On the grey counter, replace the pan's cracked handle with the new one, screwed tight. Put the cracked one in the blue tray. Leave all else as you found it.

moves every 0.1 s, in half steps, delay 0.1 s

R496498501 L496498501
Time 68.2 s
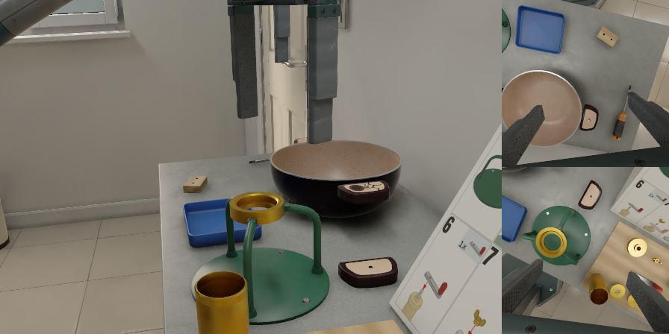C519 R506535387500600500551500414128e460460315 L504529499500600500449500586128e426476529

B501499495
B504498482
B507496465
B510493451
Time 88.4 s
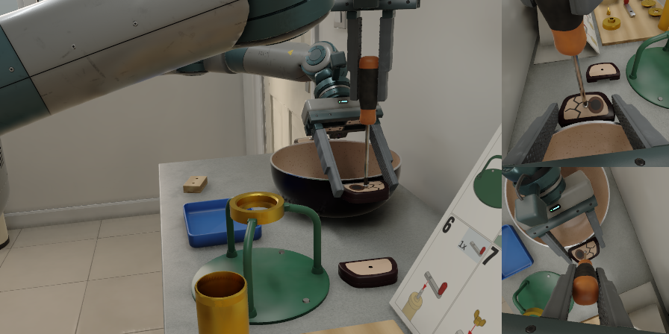C519 R543539441500600500591500459028e502496370 L543576440514564425402500481081e465528542

R498498499500366500500
R496498499500366500500
R498498499500366500500e503510510
R498498499500366500500
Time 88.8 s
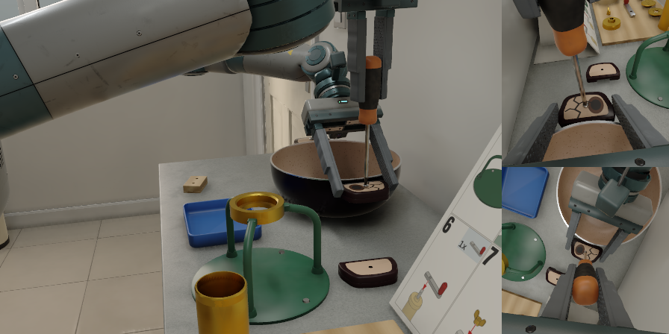C519 R543539441500600500587500550028e502498370 L543576440514564425402500481081e465528542

R498498499500366500500
R496498499500366500500e500504506
R498498499500366500500
R498498499500366500500
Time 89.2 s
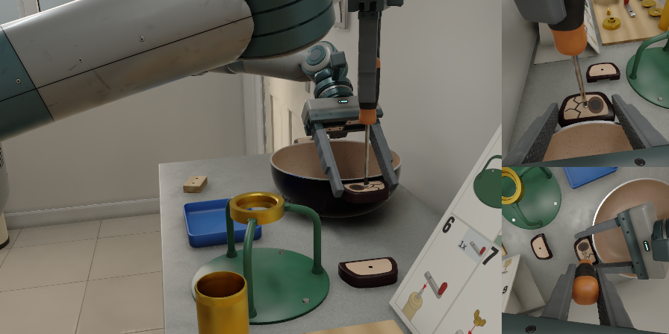C519 R543539441500600500532500595028e503499371 L543576440514564425402500481081e465528542

R498498499500374500500
R498492499500432500500e495482504
R498484499500504500500e485450498
R497484497502572499500e482440497
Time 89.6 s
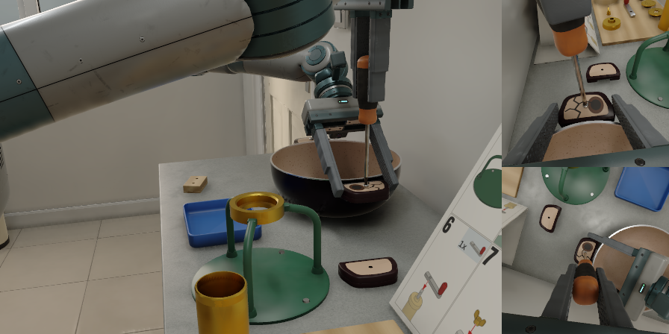C519 R543539441500600499462501592028e503499371 L543576440514564425402500481081e465528542

R497488497502612499500e485454498
R497494497502630499500
R498496499500636500500
R498498499500636500500e496490507
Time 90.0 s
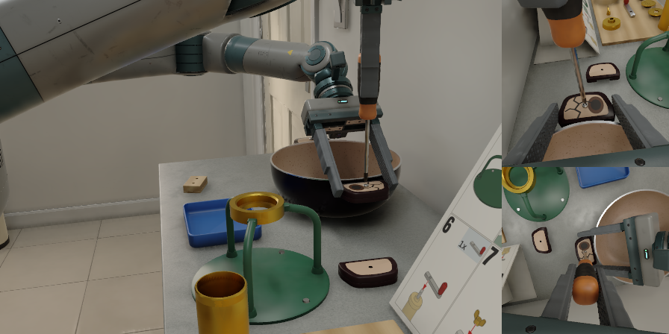C519 R543537441500600500528500596028e500490369 L543576440514564425402500481081e465528542

R498498499500638500500
R498496499500638500500
R498496499500638500500e492486507
R498498499500636500500
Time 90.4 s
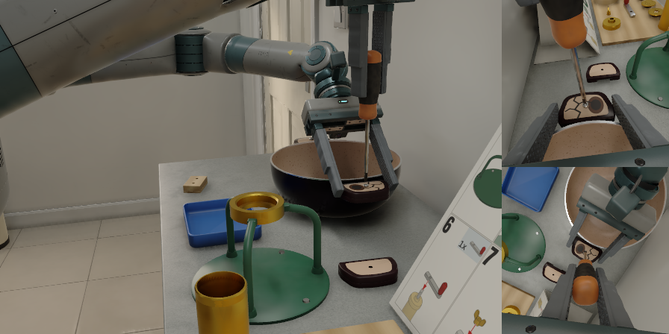C519 R543537441500600500591500542028e499487369 L543576440514564425402500481081e465528542

R498496499500636500500
R498496499500636500500e492486507
R497498497500638500500
R497498497500638500500e490480507
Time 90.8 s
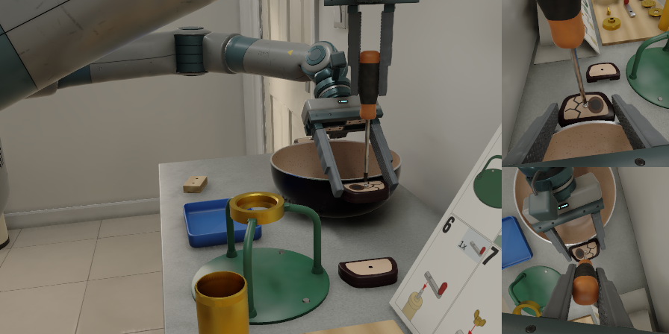C519 R543537441500600500592500460028e497484370 L543576440514564425402500481081e465528542

R498498499500638500500
R497498497500638500500
R498496499499638498500e490484509
R497496497501638498500
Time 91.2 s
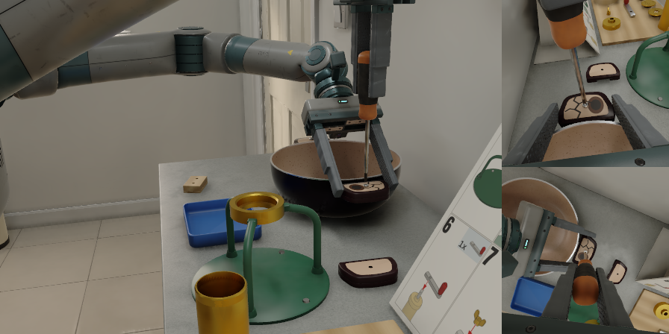C519 R543537441500600500530500405028e496480370 L543576440514564425402500481081e465528542

R498496499502640499500e489478512
R498496499502642499500
R498498499500644500500e486480517
R496498499500634500500
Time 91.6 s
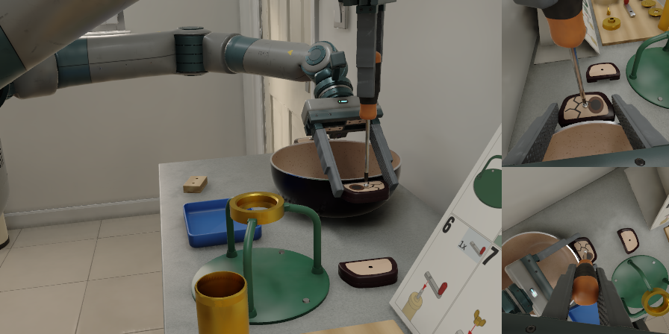C519 R543537441500600500447500416028e493476371 L543576440514564425402500481081e465528542

R498498499500590500500
R497496497502544499500
hold
R497498497
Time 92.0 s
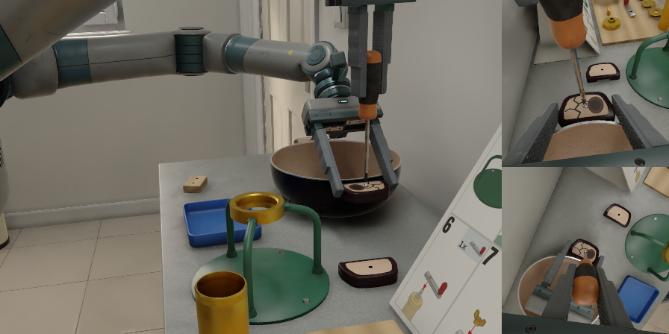C519 R543537441500600500412500452028e492473372 L543576440514564424402500481081e465528542

R498498499
R498500499500508500500
R498506499498542501500e496498516
R498514499498566499500
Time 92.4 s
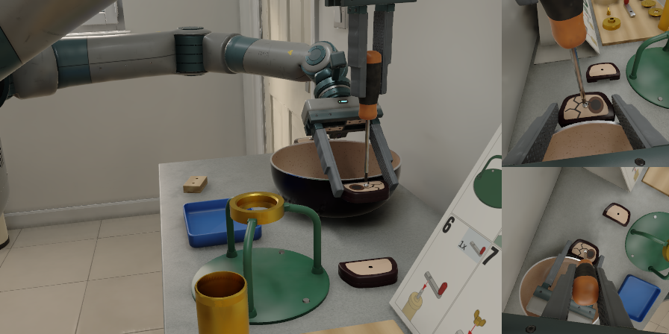C519 R543538441500600500410500456028e492473371 L543576440514564425402500481081e465528542

R498510501499544498500
R496506499500492500500
R498502499500430500500
R499502496501388502500e516528497
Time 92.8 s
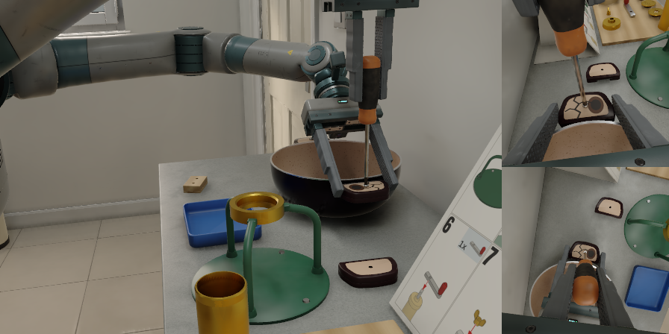C519 R542539441500600499404500471028e491472373 L543576440514564425402500481081e465528542

R499500496501364502500
R499500496501356502500
R498500499500356500500e518534499
R498500499500358500500
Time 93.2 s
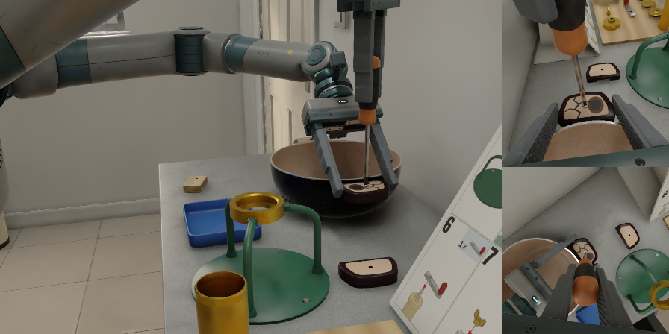C519 R542539441500600499446500416028e493476371 L543576440514564425402500481081e465528542

R498500499500360500500e515530502
R499500498501362502500
R499500498501362502500e513528502
R499502498501362502500
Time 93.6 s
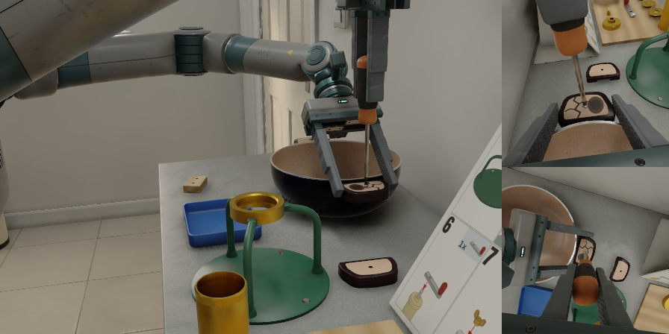C519 R543539441500600499539499408028e496480370 L543576440514564425402500481081e465528542

R498500499500362500500
R498500499500362500500e511526503
R498500499501362502500
R499500498501360502500e508520506
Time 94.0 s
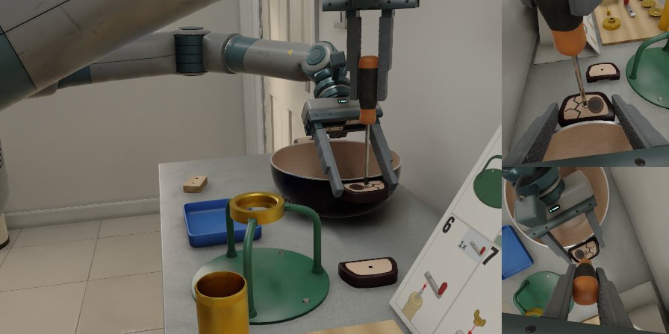C519 R543539441500600499591499459028e498484369 L543576440514564425402500481081e465528542

R498500499500362500500
R498500499500362500500
R498500499500362500500e508524506
R498500499500362500500
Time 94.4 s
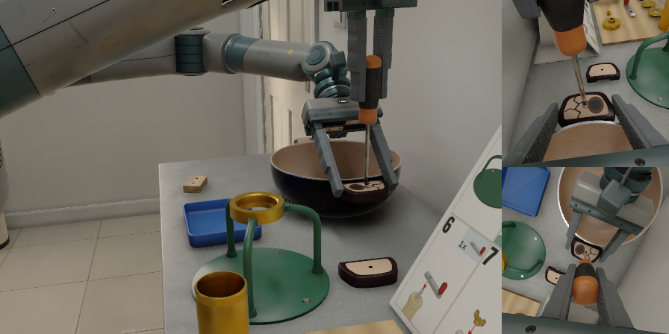C519 R543539441500600499586500551028e499488369 L543576440514564424402500481081e465528542

R498500499500362500500e506518506
R498500499500362500500
R498502499500362500500
R498500499500362500500e506518506
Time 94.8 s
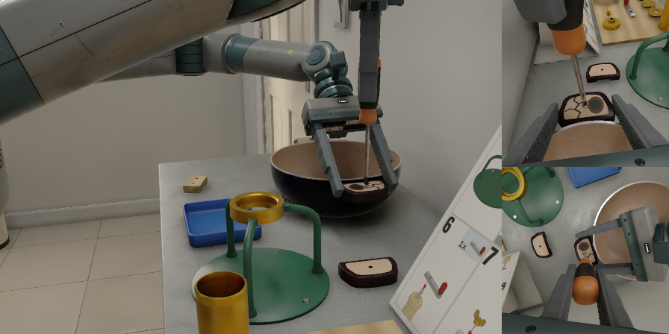C519 R543539441500600499528500596028e500490370 L543576440514564424402500481081e465528542

R498498499500384500500
R498492499500450500500
R498486499500524500500e495486510
R498486499500586500500e490474507
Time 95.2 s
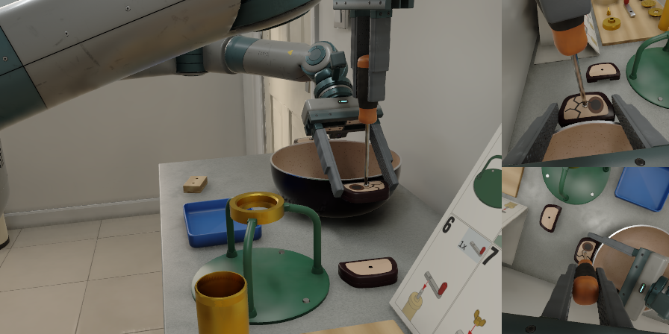C519 R543539441500600499461501592028e501493370 L543576440514564425402500481081e465528542

R498490499499620498500e490474507
R498496499501634498500e496484507
R498498499501636498500
R499498496502636499500e497492505
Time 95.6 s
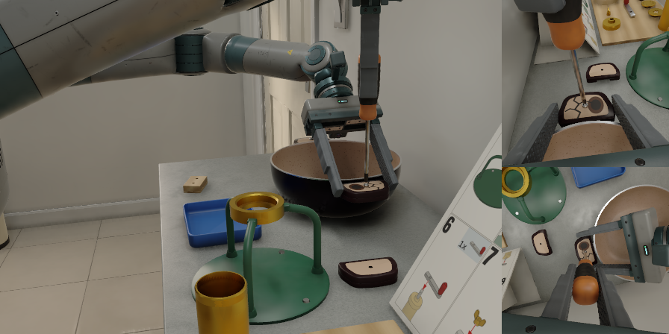C519 R543538441501600499533500594028e499488370 L543576440514564424402500481081e465528542

R497498497500638500500
R497496497500638500500e492484509
R496496499500638500500
R498496499500638500500e490482509
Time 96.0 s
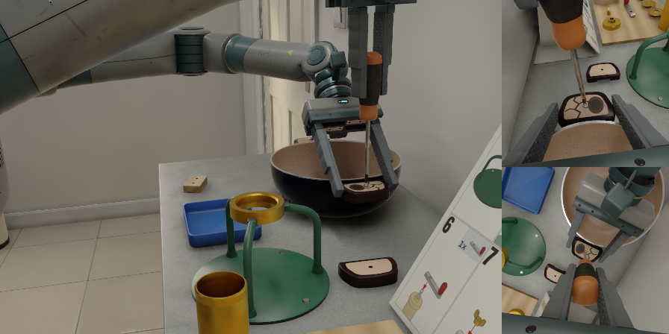C519 R543538441500600499593500537028e498486370 L543576440514564424402500481081e465528542

R498498499500638500500
R499498496499638498500
R497498497501638498500e492482507
R497498497501638498500
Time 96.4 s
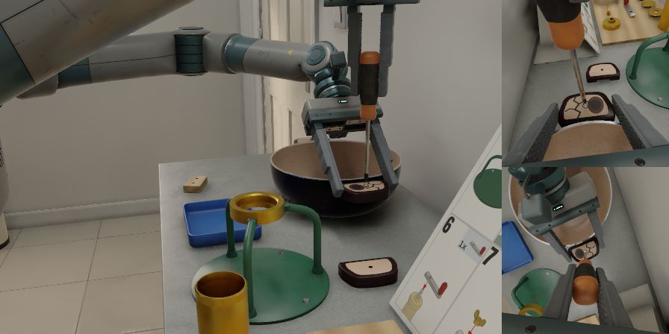C519 R543538441500600499593500464028e496482370 L543576440514564424402500481081e465528542

R495496497502638499500e490480509
R496496499500638500500
R498496499500640500500e488480514
R498498499500642500500
